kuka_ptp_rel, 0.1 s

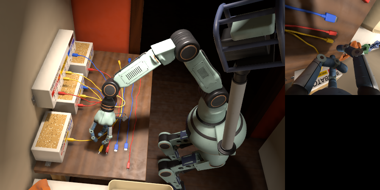R joints -18 18 98 34 41 -80, 489 272 63, 14 48 -86, 24 83 50, 31, tips 0 28 102, 18 10 146, -18 10 146. Torso joints 148. Base. Camera 345 938 1129, -2 -67 -74, -100 -5 7

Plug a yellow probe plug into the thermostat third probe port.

PTP_REL {A1 0.07, A2 0.51, A3 0.15, A4 0.47, A5 -0.48, A6 -0.65}
GRIP(31.0)
